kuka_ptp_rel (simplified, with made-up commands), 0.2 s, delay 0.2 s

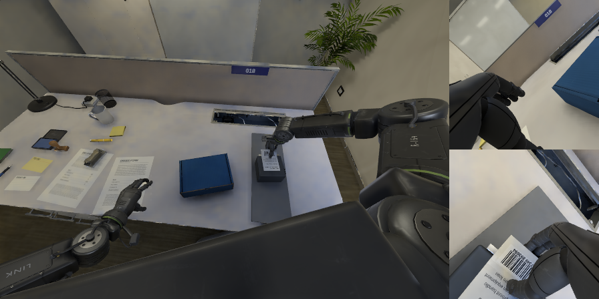R joints 81 59 -121 95 66 -45 64, 451 -322 833, -41 10 -91, 88 -20 -42, 28, tips 13 18 105, 17 58 106, 4 59 105, -10 59 103, -23 66 92. L joints 16 82 -76 136 -46 -41 105, 348 223 911, 39 -15 -91, -84 33 -42, 81, tips 13 9 103, 18 -86 105, 3 -88 105, -10 -89 102, -23 -86 87. Torso joints 803. Base. Camera 121 -16 1460, 54 -13 -83, -23 -97 0

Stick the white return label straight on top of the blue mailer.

R: PTP_REL {A1 0.42, A2 0.24, A3 0.20, A4 0.06, A5 0.55, A6 -0.41, A7 -0.63}
R: GRIP(12.9)
R: SET_thumb({thumb_x 0.0, thumb_y 3.4, thumb_z 0.0})
R: SET_index({index_x 0.0, index_y -3.5, index_z 0.0})
R: SET_middle({middle_x 0.0, middle_y -3.0, middle_z 0.0})
R: SET_ring({ring_x 0.0, ring_y -3.6, ring_z -1.0})
